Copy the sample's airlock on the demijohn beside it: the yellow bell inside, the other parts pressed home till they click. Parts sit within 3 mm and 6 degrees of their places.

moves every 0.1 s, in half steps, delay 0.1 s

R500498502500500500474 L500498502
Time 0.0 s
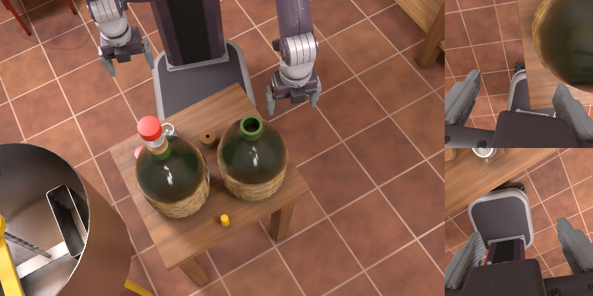C565 R422746425500600499401500483094e416623448 L523747393500600501401500483094e512640441

R504502498498498500500 L508498505500498500500
R511510495494496497500 L517498508500494500500
R519518490490492497500 L533498511500490500500
R530524485486486497500 L551498517500488500500
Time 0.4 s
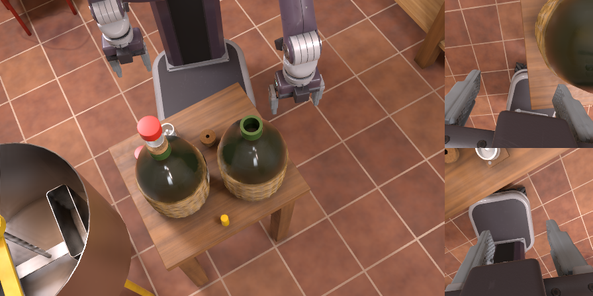C565 R424749424501600496402501480068e417624447 L527747395500600501402500479094e515640442

R542532480480482494500 L558498521500486500500
R555536473477478492500 L558498521500484500500
R563538470475478490500 L549498517500486498500
R569540468475478490500 L535498513500490498500
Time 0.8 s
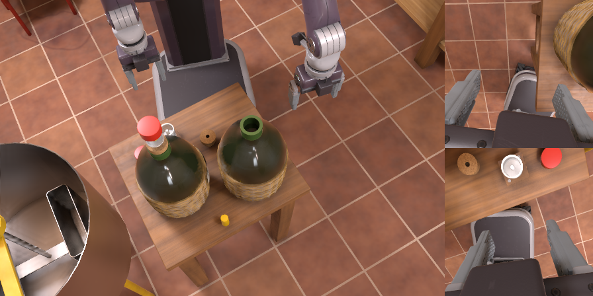C565 R435757418508598481406501465068e425632442 L539747399499600501405500468094e522640444

R573544467475476488500 L519498508
R576548463473476487500
R576554459475480488500
R574562459479482488500 L498498502
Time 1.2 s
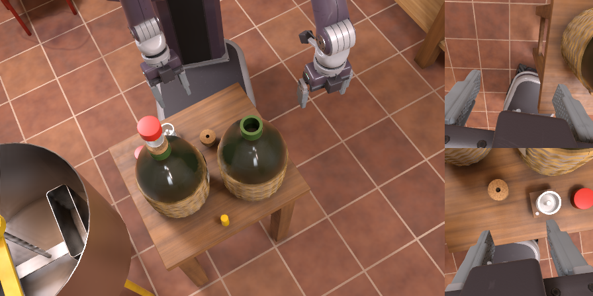C565 R452768410520592466413500450068e436646437 L542747399500600501406500466094e523640444

R566572464485486489500
R555580467487490491500
R539578471491492493500
R526568478
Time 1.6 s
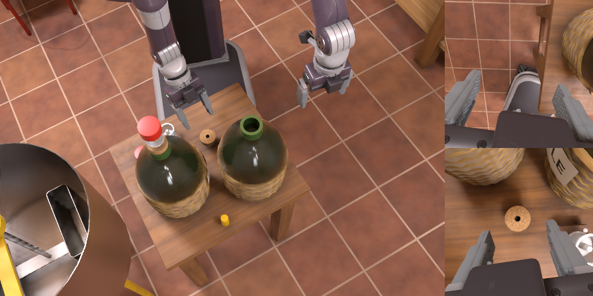C565 R463783403527587460417500444068e443661432 L542747399500600501406500466094e523640445

R515552485
R507536493
R502520496498500500500
hold
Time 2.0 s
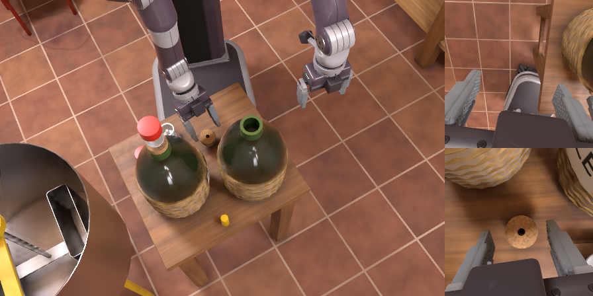C565 R467794400529587459418500443068e446674429 L542747399500600501406500467094e523640445

hold
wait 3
R496496500 L496496502
hold
R498498502
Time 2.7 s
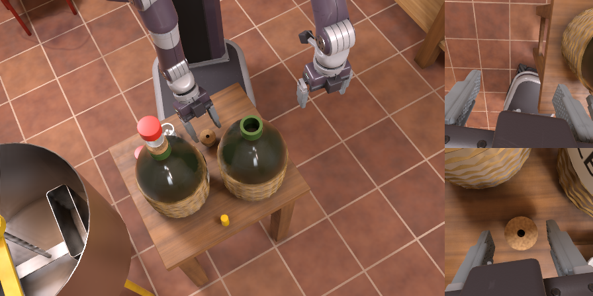C565 R466794400529587459418500442068e446674429 L542747399500600501406500466094e523640445

hold
hold
R502504496
R505512490
R505520492
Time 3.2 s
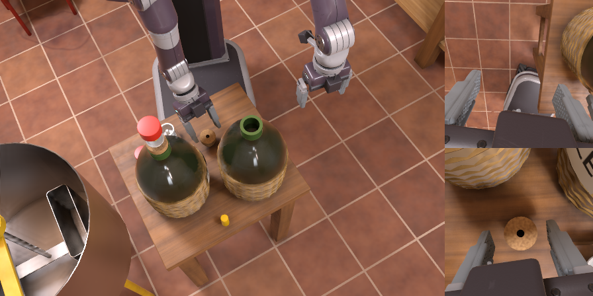C565 R467795399529587459418500443068e446676429 L541747399500600501406500466094e523640445

R502524496
R500522500
R500514500
hold
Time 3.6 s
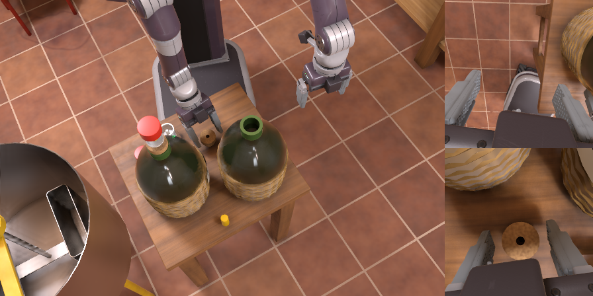C565 R468800398529587459418500443068e447681428 L542747399500600501406500467094e523640445

R498500502
R498498502500500500467
hold
hold
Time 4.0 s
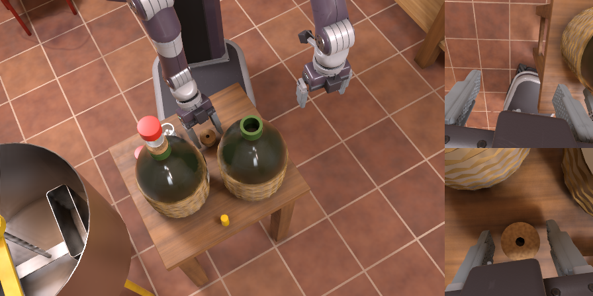C565 R468800398528587459418500443047e447681428 L541747399500600501406500467094e523640445

hold
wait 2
R498484502
R498468502
R500448502
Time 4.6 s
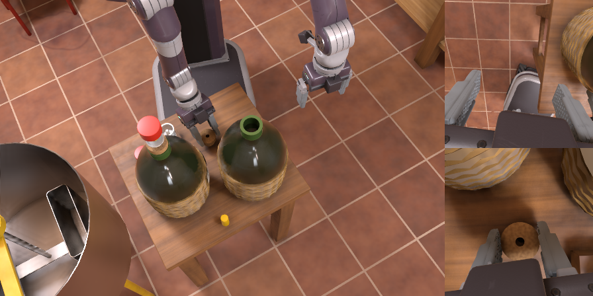C565 R468798398528587459418500443047e446678428 L542747399500600501406500467094e523640445

R500430500
R502410498
R504398498500498500500
R508392497
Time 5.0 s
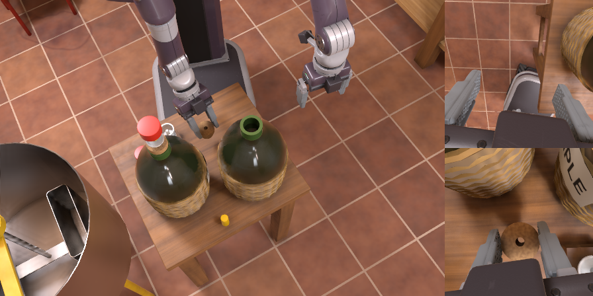C565 R468782398529587459418500442047e444660432 L542747399500600501406500467094e523640445

R512392495500498500500
R515394491500498500500
R519394490500498500500
R523394486500496500500
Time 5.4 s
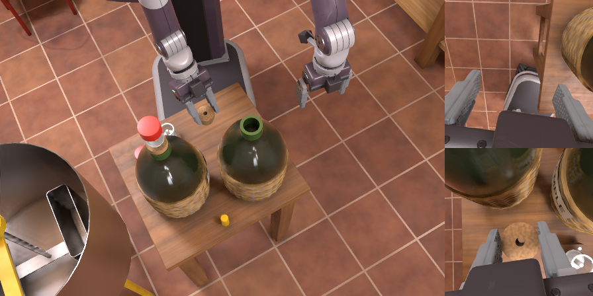C565 R471758396529586459419500441047e439641441 L541747399500600501406500466094e523640445

R528396484
R534398481500496500500
R538400475
R545406466500496500500
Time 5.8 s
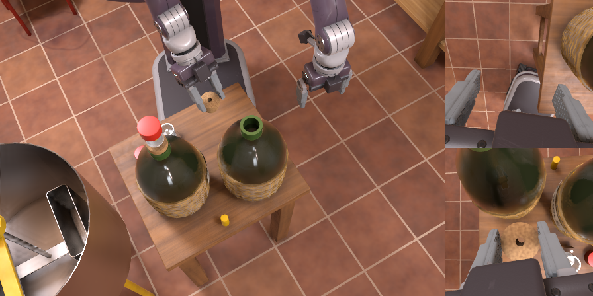C565 R478736392531586460421500439047e435628449 L541747399500600501406500466094e523640445

R552414459
R561428449500498500500
R566444442500496500500
R559468443
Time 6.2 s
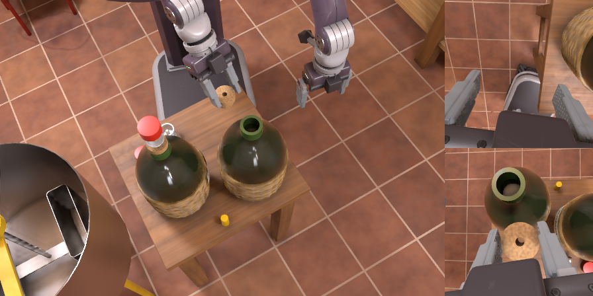C565 R490719382531587461422500437047e437628447 L541747399500600501406500466094e523640445

R549486448
R534498461
R518502476
R507502491
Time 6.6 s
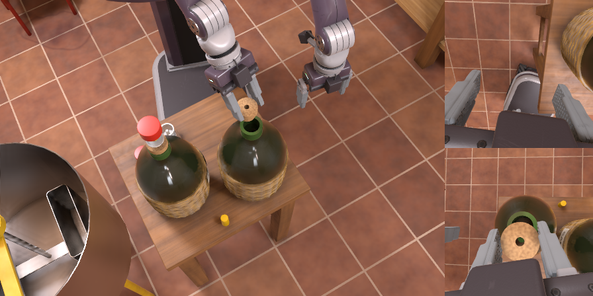C565 R500717372531587462423500436047e442634442 L542747399500600501406500467094e523640445

hold
R498498502
hold
hold
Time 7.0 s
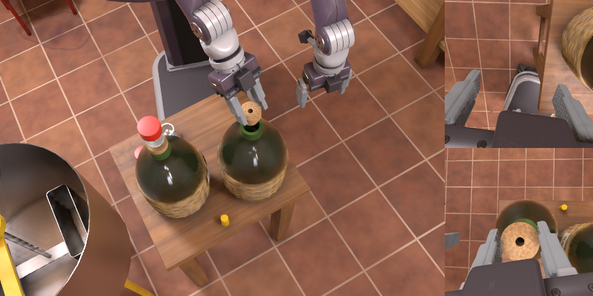C565 R500717371532587461423500436047e443635442 L542747399500600501406500467094e523640445

R498502498
R499508494
R499512494
R498514498
R498514502
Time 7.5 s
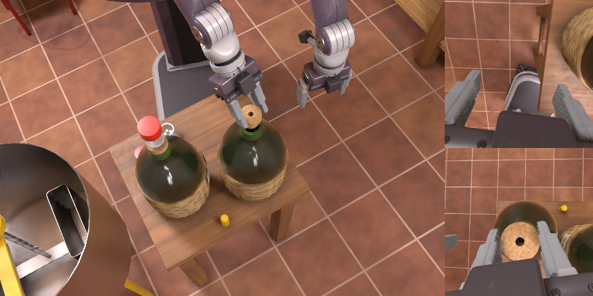C565 R501720370531587462423500436047e443637440 L542747399500600501406500466094e523640445

R498512504
R498510502
R498506500
R498502500
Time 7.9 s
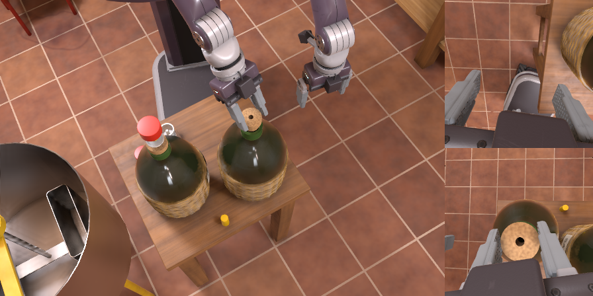C565 R501723370531587461423500436047e444638439 L542747399500600501406500467094e523640445

R500500500
hold
R500500500
R498502502
